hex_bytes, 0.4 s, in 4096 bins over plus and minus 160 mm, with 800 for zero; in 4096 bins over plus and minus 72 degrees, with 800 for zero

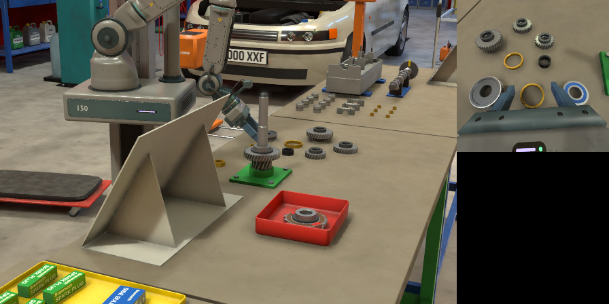R 104 574 1978, 69 71 -9, -12 0 -99, 76. Base. Camera 1420, 0 30 95, 100 -1 0

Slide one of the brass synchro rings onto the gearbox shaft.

7FD7E58188077FE7FA4FA800800800
